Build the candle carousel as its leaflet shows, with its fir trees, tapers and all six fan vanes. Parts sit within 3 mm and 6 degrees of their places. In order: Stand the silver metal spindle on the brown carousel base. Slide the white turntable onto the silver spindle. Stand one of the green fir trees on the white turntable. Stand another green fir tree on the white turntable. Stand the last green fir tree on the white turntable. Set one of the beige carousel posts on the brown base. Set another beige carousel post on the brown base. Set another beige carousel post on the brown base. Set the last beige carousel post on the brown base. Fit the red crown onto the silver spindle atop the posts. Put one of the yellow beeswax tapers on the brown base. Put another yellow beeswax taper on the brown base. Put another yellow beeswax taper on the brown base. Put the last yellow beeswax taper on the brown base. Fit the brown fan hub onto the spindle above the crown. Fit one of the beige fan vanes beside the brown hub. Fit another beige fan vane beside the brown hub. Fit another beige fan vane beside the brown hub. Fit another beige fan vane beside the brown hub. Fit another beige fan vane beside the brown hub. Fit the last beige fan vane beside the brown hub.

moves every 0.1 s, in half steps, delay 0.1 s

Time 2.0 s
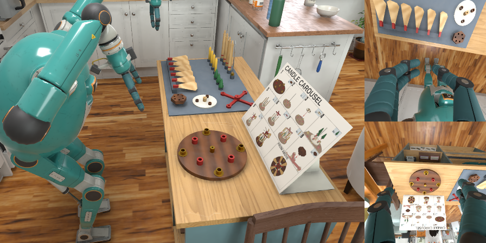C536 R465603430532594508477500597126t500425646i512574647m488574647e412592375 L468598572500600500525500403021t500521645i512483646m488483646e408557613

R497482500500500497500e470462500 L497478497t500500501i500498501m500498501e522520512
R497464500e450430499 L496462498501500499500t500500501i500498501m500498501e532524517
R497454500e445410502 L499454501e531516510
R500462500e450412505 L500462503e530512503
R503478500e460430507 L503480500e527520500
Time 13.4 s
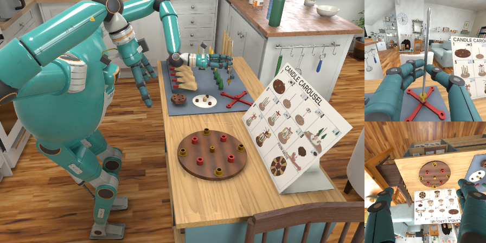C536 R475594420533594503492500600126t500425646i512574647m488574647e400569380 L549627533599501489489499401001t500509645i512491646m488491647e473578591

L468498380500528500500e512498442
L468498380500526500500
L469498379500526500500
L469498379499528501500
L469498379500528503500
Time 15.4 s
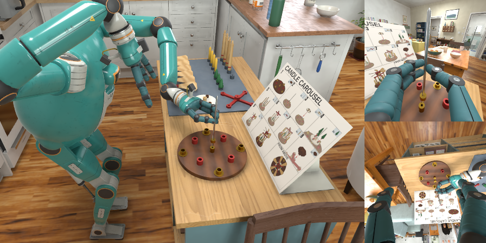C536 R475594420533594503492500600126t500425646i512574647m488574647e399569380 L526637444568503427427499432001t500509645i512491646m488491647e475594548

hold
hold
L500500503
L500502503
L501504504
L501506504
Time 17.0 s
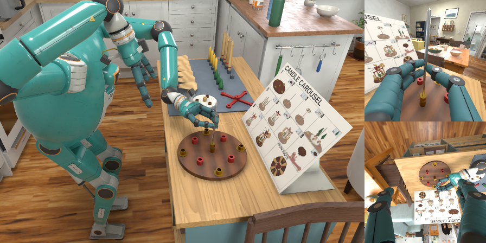C536 R475594420533594503492500600126t500425646i512574647m488574647e399569380 L527643445567504426426499433001t500509645i512491646m488491647e476598548

L500508500
L501506499
L500504500m500508496
hold
hold
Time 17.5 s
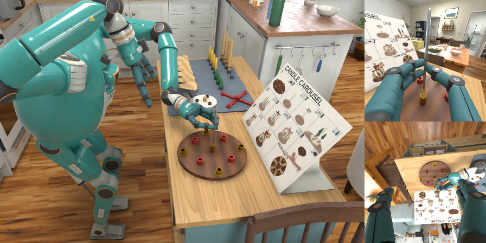C536 R475594420533594503492500600126t500425646i512574647m488574647e399569380 L527644445567504426426499433001t500509645i512491646m488491646e476599548

hold
Lt500495498i500504499m500504499
Lt500501500i500501500m500500501
Lt500502500i500499500m500499500
Lt500503500i500497500m500498500
Lt500503499i500496499m500496499
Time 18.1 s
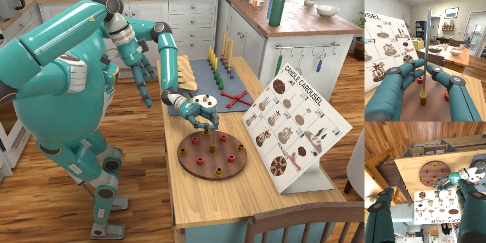C536 R475594420533594503492500600126t500425646i512574647m488574647e399569380 L527644445567504426426499433004t500511646i512490647m488490647e476599548

Lt500507500i500492500m500492500
Lt500507500i500493500m500493500
hold
Lt500503500
Lm500499500
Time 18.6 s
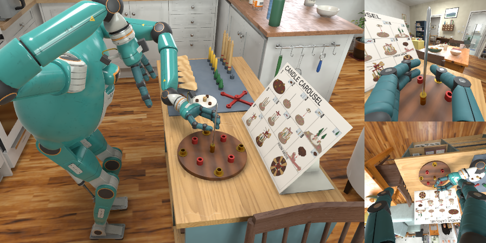C536 R475594420533594503492500600126t500425646i512574647m488574647e399569380 L527644445567504426426499433021t500519645i512482647m488482647e476599548

hold
hold
L496500504
L491500511e501488507
L482494522
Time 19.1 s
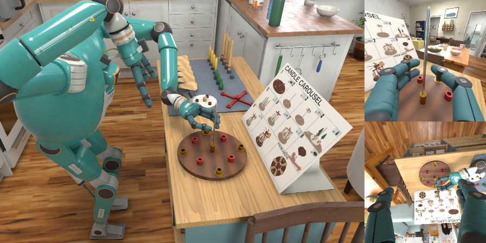C536 R475594420533594503492500600126t500425646i512574647m488574647e399569380 L525644447567504426426499433022t500520646i512481647m488481647e476598549

L473488527500500503500
L472482529495502507500
L475478526492506515500
L484482518486510529500
L494490508480514543500t500502500i500497500m500497500
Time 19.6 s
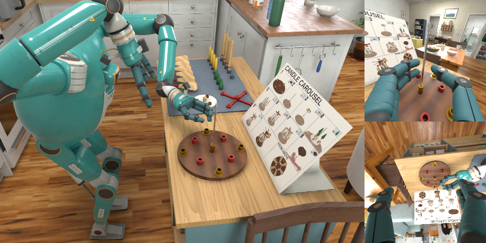C536 R475594420533594503492500600126t500425646i512574647m488574647e399569380 L519640453562509422424481437022t500520646i512481647m488481647e478593558

L501500504478516559500
L505506506479516569500t500502500
L508510514483512573500
L509514524486508576500
L510516534491502576500
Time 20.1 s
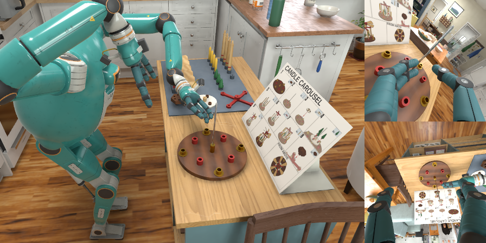C536 R475594420533594503492500600126t500425646i512574647m488574647e399569380 L520642456543527414445432451027t500523646i512479647m488479647e479596572

L511520544497498576500
L511522553503492577500
L512524563510484575500
L511524574514478571500
L514526583519472570500
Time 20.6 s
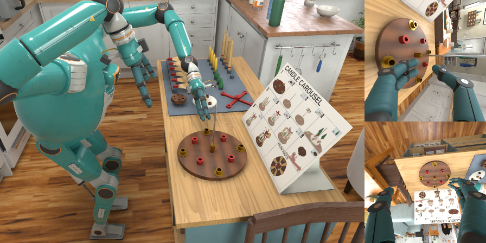C536 R475594420533594503492500600126t500425646i512574647m488574647e399569380 L522649472524554419508416447027t500523646i512478647m488478647e477582576

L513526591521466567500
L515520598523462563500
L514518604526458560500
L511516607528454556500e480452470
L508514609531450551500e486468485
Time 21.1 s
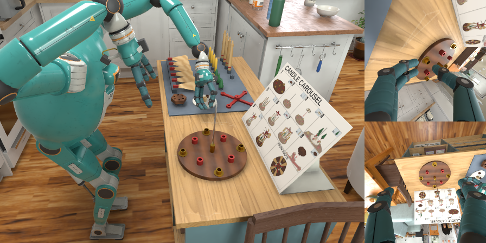C536 R475594420533594503492500600126t500425646i512574647m488574647e399569380 L526656502510581442575455451027t500523646i512478647m488478647e471564569

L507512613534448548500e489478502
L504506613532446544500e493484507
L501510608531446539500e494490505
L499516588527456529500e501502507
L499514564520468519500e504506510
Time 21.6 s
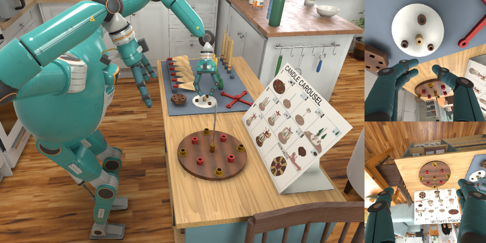C536 R475594420533594503492500600126t500425646i512574647m488574647e399569380 L526658528500594466598493483027t500523646i512478647m488478647e469561572

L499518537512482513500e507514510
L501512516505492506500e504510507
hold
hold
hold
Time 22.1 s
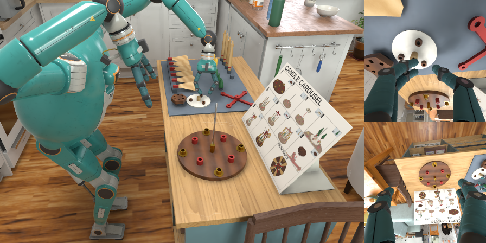C536 R475594420533594503492500600126t500425646i512574647m488574647e399569380 L526661533498596471600500492027t500523646i512478647m488478647e470563573

hold
hold
L493502501
L484500501e495492513
L477498502e491486519
L474498502e489484518
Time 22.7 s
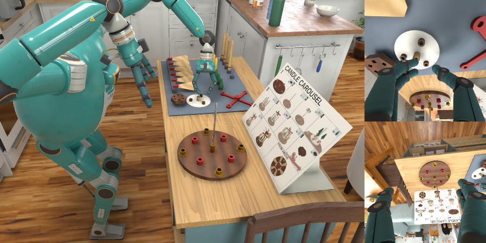C536 R475594420533594503492500600126t500425646i512574647m488574647e399569380 L522661534498596471600500492027t500523646i512478647m488478647e469561575

L477500502e489486518
L480502502500500500500e494492517
L490500501
L497500500
hold
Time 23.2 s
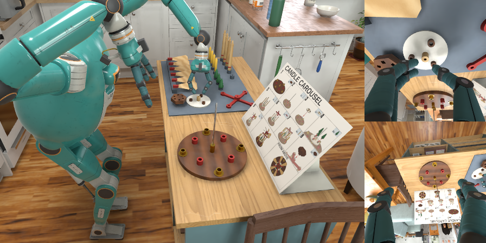C536 R475594420533594503492500600126t500425646i512574647m488574647e399569380 L519661534498596471600500492027t500523646i512478647m488478647e468559578

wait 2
L500504500
L500510500e502508509
L500518500e505514512
L500524503500498497500e510518507
L501526501e508518509
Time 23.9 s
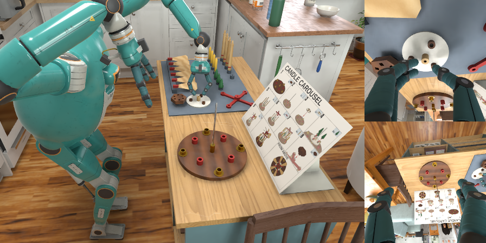C536 R475594420533594503492500600126t500425646i512574647m488574647e399569380 L519665534499596471600499492027t500523646i512478647m488478647e469562580

L500526500e510520505
L500518500e507516507
L500514500e504512507
hold
L500500500
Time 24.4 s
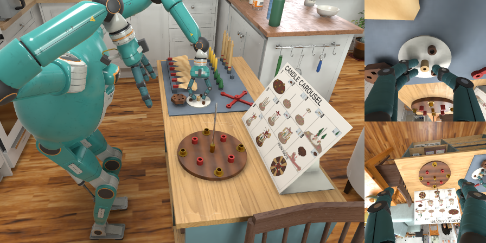C536 R475594420533594503492500600126t500425646i512574647m488574647e399569380 L519669534499596471600498493027t500523646i512478647m488478647e471565581

Lt500496500i500504500m500505500
Lt500495500i500505500
Lt500495500i500505500m500505500
Lt500495500i500505500m500506500
Lt500495500i500505500m500505500
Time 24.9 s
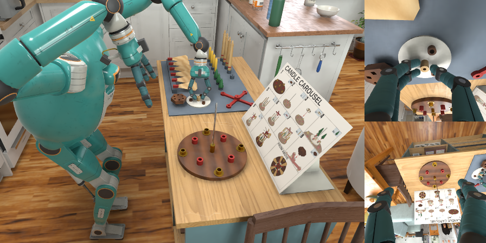C536 R475594420533594503492500600126t500425646i512574647m488574647e399569380 L519669534499596471600498493014t500516646i512485647m488485647e471565581

Lt500495500i500505500m500506500
Lt500497500i500505500m500506500
Lt500500499i500501500m500503500
Lt500496498i500503498m500503498
Lt500492497i500504498m500504498
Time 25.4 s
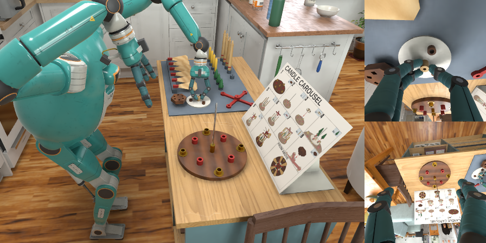C536 R475594420533594503492500600126t500425646i512574647m488574647e399569380 L519669534499596471600498492010t500515646i512487647m488489647e471565581

Lm500503498
Lt500494498
Lm500504498
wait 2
L500494500
L500488500e497496508
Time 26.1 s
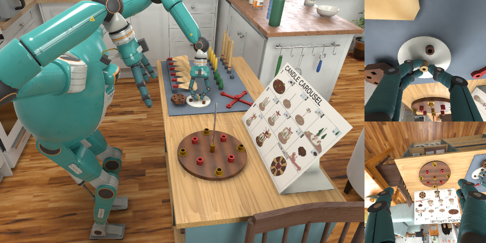C536 R475594420533594503492500600126t500425646i512574647m488574647e399569380 L519669534499596471600499492008t500513645i512487647m488489647e471565581

L500476500e494494520
L500464500499498501500e492492524
L496446498500492500500e482476528
L489428497500484500500e473462530
L480410494501474501500e463450531
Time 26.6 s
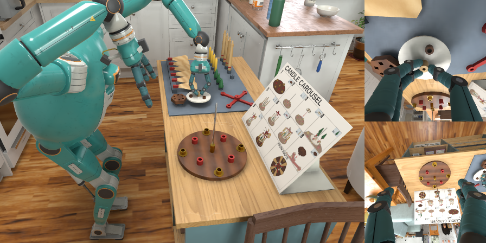C536 R475594420533594503492500600126t500425646i512574647m488574647e399569380 L518659534501596471600498497008t500513645i512487647m488489647e467560588

L473400492501466501500e456446532
L466392490501460501500e451446535
L462386489499456501500e448450538
L461384487500454500500e449458539
L458388487501456501500e458470531
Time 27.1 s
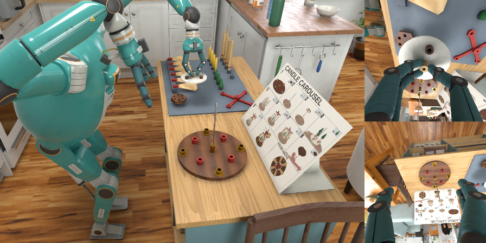C536 R475594420533594503492500600126t500425646i512574647m488574647e399569380 L510630532511596472595499531008t500513645i512487647m488489646e453546598

L464402487500460503500e467476520
L469420490500466503500e475484515
L479442492500476500500e484488506
L487466495500486500500e493496504
L494484497
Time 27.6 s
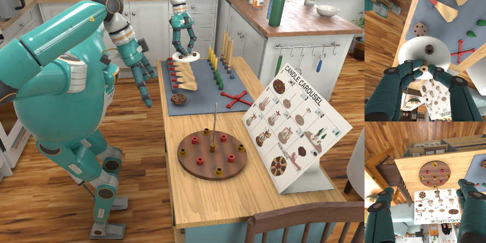C536 R475594420533594503492500600126t500425646i512574647m488574647e399569380 L502607529518596477581499559008t500513645i512487647m488489646e447542601

hold
L500498500
hold
L500500500
B501500494
B503501483
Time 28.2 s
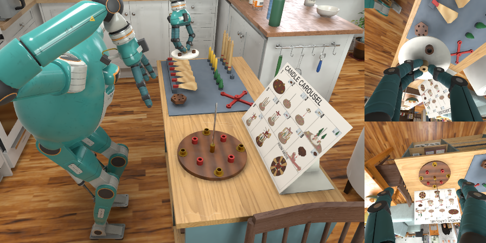C536 R475594420533594503492500600126t500425646i512574647m488574647e399569380 L502607529518596477580499559008t500513645i512487647m488489646e447542601

B506501470
B509501458
B512502447
B513502439
B515502432
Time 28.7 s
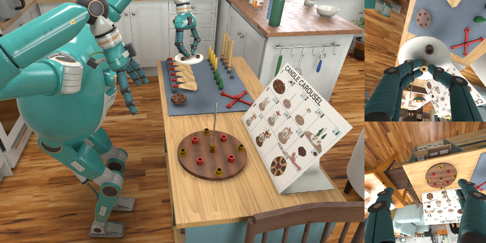C536 R463594407533594497510500600126t500425646i512574647m488574647e382569380 L508607509514596474590499545008t500513645i512487647m488489646e467542590

B516502427
B516502424
B516502424
B516502426
B515502429
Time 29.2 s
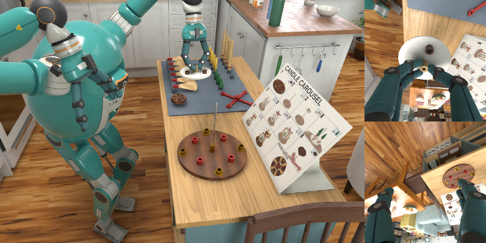C536 R442594392532594489535500594126t500425646i512574647m488574647e354569387 L512607479507596472598499521008t500513645i512487647m488489646e494542565

B514502434
B512502442
B510501451
B508501462
B506501473
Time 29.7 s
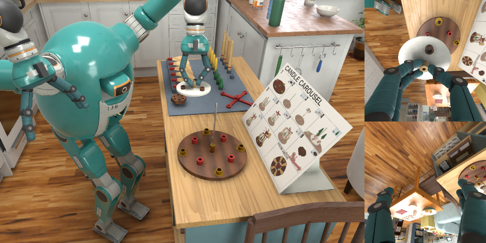C536 R420594383528594482555500583126t500425646i512574647m488574647e335569397 L508607452500596471600499497008t500513645i512487647m488489646e509542543

B503501486
hold
hold
hold
hold
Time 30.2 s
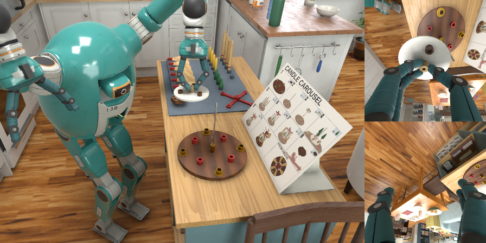C536 R418594382528594481557500582126t500425646i512574647m488574647e333569399 L507607449499596471600499495008t500513645i512487647m488489646e511542540

hold
L504500499
L511500498500502500500
L520504495503504500500
L531506493504506502500
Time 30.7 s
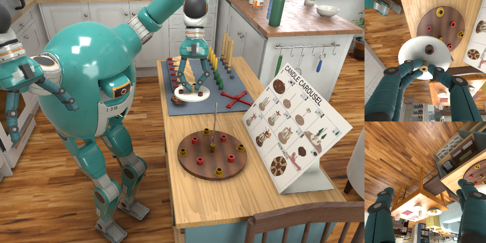C536 R418594382528594481557500582126t500425646i512574647m488574647e333569399 L509607449499596471600499494008t500513645i512487647m488489646e512543539

L541506489504508502500
L549506488504508502500
L551508488503508500500
L550508486503508500500
L544506489504508499500
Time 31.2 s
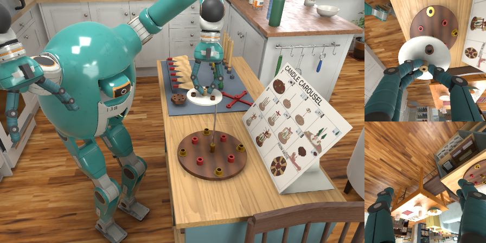C536 R418594382528594481557500582126t500425646i512574647m488574647e333569399 L521609446496597475599501487008t500513645i512487647m488489646e516549534

L536504491503506500500
L524502494503504500500
L514502495
hold
L503500500
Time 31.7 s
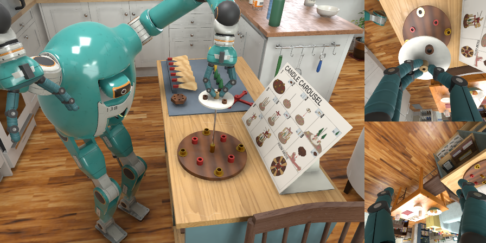C536 R418594382528594481557500582126t500425646i512574647m488574647e333569399 L528610444495597478598501483008t500513645i512487647m488489646e517552530

L501500501
hold
hold
L500502500500502500500
L499504499
L499508499
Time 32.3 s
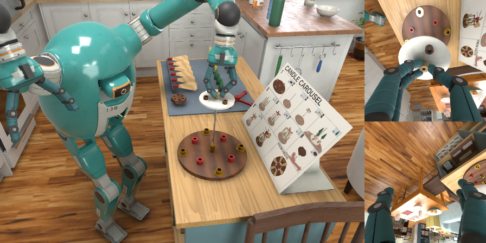C536 R418594382528594481557500582126t500425646i512574647m488574647e333569399 L528610444495597478598501482008t500513645i512487647m488489646e517552530

L500510500501500501500
L500512500
L500510500
L500510500
L500510500
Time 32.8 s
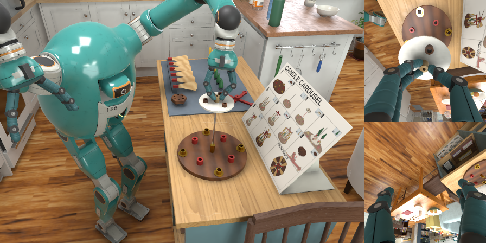C536 R418594382528594481557500582126t500425646i512574647m488574647e333569399 L528614444494597478598502482008t500513645i512487647m488489646e518553530

L499512501
L499510501
L500508500
L501506499
hold
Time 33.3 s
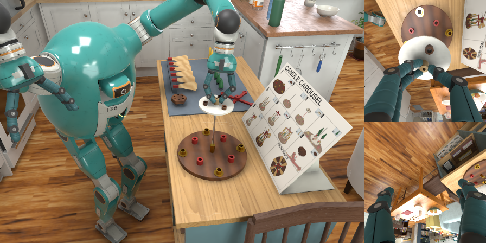C536 R418594382528594481557500582126t500425646i512574647m488574647e333569399 L528616444494597478598502482008t500513645i512487647m488489646e518554530

hold
hold
L499504501
L499510501497500500500
L500520500494500500500
L500530500494500500500
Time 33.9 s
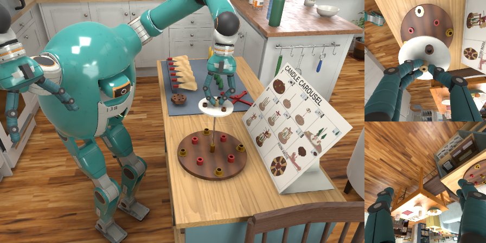C536 R418594382528594481557500582126t500425646i512574647m488574647e333569399 L528618444494597476598501482008t500513645i512487647m488489646e519555531

L501538501492500500500e507506513
L500544500489500500500
L499546501489500500500
L499546501490500501500
L500548500492500500500
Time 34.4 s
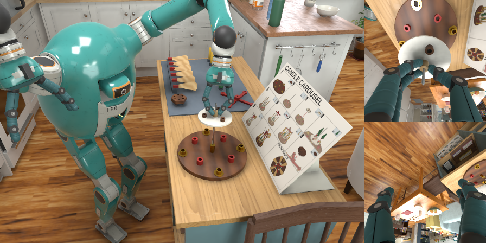C536 R418594382528594481557500582126t500425646i512574647m488574647e334569399 L528631444494594467598500481008t500513645i512487647m488488647e522558534

L500548500492500500500
L499546501
L500546500
L500546500
L500546500
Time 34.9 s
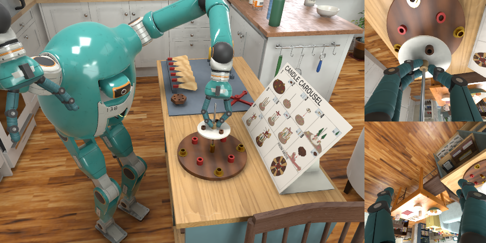C536 R418594382528594481557500582126t500425646i512574647m488574647e334569399 L528643444494593465598499481008t500513645i512487647m488488647e525563534

L500540500
L500534500
L500524500
L500514500
L500506500
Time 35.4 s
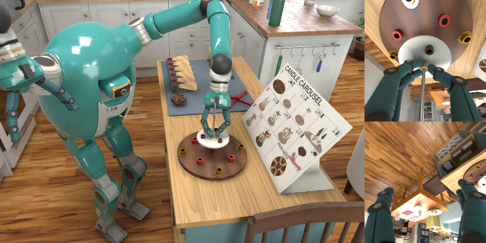C536 R418594382528594481557500582126t500425646i512574647m488574647e334569399 L528651444494593465598499482008t500513645i512488646m488488647e526566532

hold
hold
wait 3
L500502500
L500506500
L500510500
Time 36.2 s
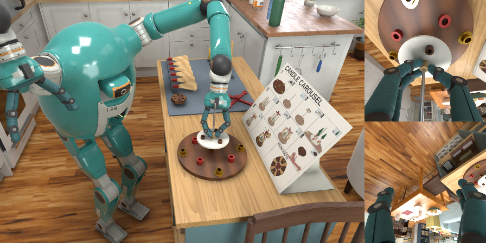C536 R418594382528594481557500582126t500425646i512574647m488574647e334569399 L528652444495593465598499482008t500513645i512488646m488488647e526567532

L501510499
L501510499499498501500
L500510500
L501510501
L500510500
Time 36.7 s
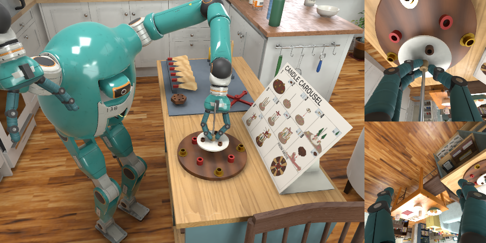C536 R418594382528594481557500582126t500425646i512574647m488574647e334569399 L528654444494593464598499482008t500513645i512488646m488488647e527568532

L500510500
L500510500
L501510499
L501512499
L500512500
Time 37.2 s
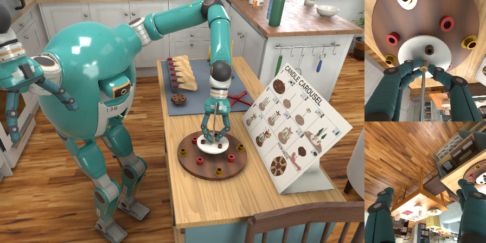C536 R418594382528594481557500582126t500425646i512574647m488574647e334569399 L529658444494593464598499482008t500513645i512488646m488488647e527570531

L500508500
L500506500
hold
hold
hold
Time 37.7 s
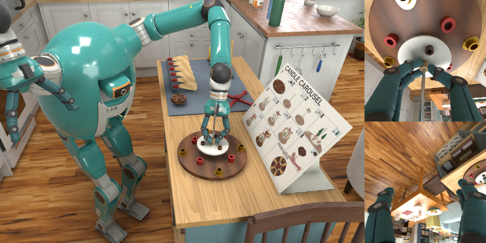C536 R418594382528594481557500582126t500425646i512574647m488574647e334569399 L529659444494593464598499482008t500513645i512488646m488488647e527570531

Lt500498499i500502499m500502499
Lt500501500i500501500m500501500
Lt500502500i500498500m500498500
Lt500502500i500497500m500497500
Lt500503500i500495500m500496500
Lt500507500i500492500m500492500
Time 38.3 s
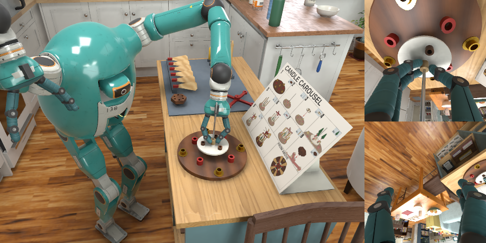C536 R418594382527594481557500582126t500425646i512574647m488574647e334569399 L529659444494593464598499482014t500516645i512485646m488486647e527570531

hold
hold
hold
hold
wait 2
L500494500
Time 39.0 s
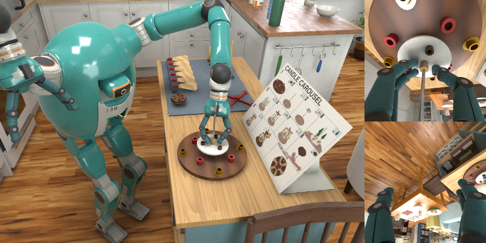C536 R418594382528594481557500582126t500425646i512574647m488574647e334569399 L529659444494593464598499482027t500522645i512478646m488479647e527570531

L500486500
L501476507
L502470517
L504466531
L508466544t500504500i500496500m500496500
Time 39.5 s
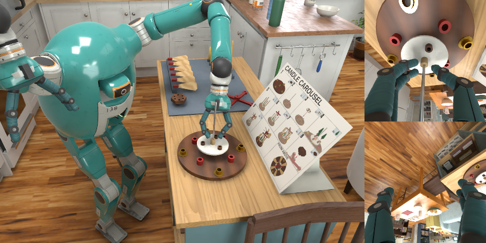C536 R418594382528594481557500582126t500425646i512574647m488574647e334569399 L529651449494593464598499482027t500522645i512478646m488479647e527567536

L513470564501502499500t500505500i500495500m500495500e496478564
L515476584504504499500e494480576
L517480601506504500500
L520486613507506499500t500501500
L522490621507508499500
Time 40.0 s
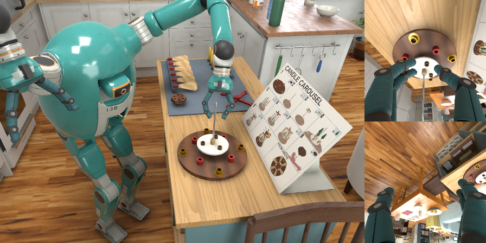C536 R418594382528594481557500582126t500425646i512574647m488574647e333569399 L533646471494594467598499479036t500527645i512473646m488474647e525564559

L522494624507508499500
L521496625507506499500
L522498624507506499500
L522500624510506499500
L521504623510508499500
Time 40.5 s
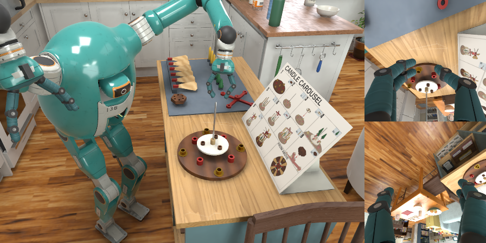C536 R418594382528594481557500582126t500425646i512574647m488574647e333569399 L539645505494596474596499473037t500527645i512473646m488474647e517570588

L521504623507508499500
L522504624507506499500
L522506624509506498500
L522508624509506498500
L522516621509508498500
